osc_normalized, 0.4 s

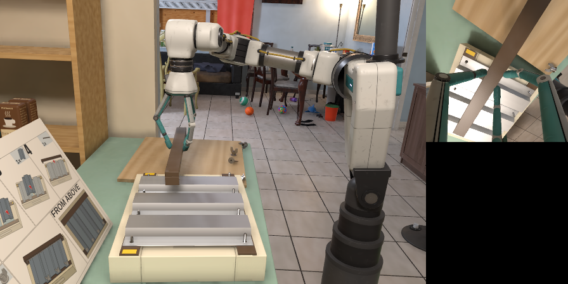R 523 93 154, -1 0 -100, -97 -23 1, 34, tips 0 -29 199, 18 11 199, -18 11 198. Base. Camera 257 992 483, 18 -93 -32, -98 -21 4

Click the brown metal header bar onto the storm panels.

[0.105, 0.583, -0.088, 0.000, 0.003, 0.026, 0.78, 0.000, 0.000, 0.000, 0.000, 0.000, 0.000, 0.000, 0.000, 0.000, 0.000, 0.000, 0.000]
